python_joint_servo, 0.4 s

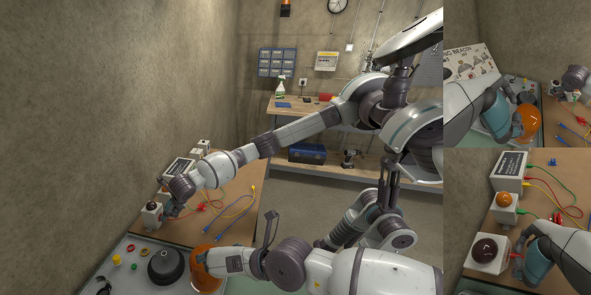R joints 74 -5 -68 46 32 -87 167, 880 125 37, 53 32 -79, -23 -84 -49, 0, tips 24 44 134, 31 70 137, 9 56 78. L joints 62 90 -68 119 61 -24 79, 601 397 220, 22 -60 -77, -94 -34 0, 11, tips 24 -36 133, 26 -81 135, 8 -54 93. Torso joints 547. Base. Camera 543 801 803, 10 -87 -49, -99 -11 -1
right.servo_j([1.297, -0.084, -1.181, 0.808, 0.551, -1.512, 2.913])
right.gripper.move(0.000)
right.move_thumb(0.024, 0.044, 0.134)
right.move_index(0.031, 0.070, 0.137)
right.move_middle(0.009, 0.056, 0.078)
left.servo_j([1.087, 1.574, -1.190, 2.085, 1.073, -0.426, 1.373])
left.gripper.move(0.011)
left.move_thumb(0.024, -0.036, 0.133)
left.move_index(0.026, -0.081, 0.135)
left.move_middle(0.008, -0.054, 0.093)
torso.move(0.547)
base.move(0.000, 0.000, 0.000)

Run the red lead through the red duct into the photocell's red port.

right.servo_j([1.336, -0.101, -1.238, 0.731, 0.618, -1.461, 2.904])
right.move_thumb(0.029, 0.070, 0.118)
right.move_index(0.033, 0.043, 0.117)
right.move_middle(0.009, 0.056, 0.079)
left.servo_j([1.087, 1.570, -1.190, 2.081, 1.075, -0.429, 1.370])
left.move_index(0.025, -0.082, 0.135)
left.move_middle(0.008, -0.055, 0.092)
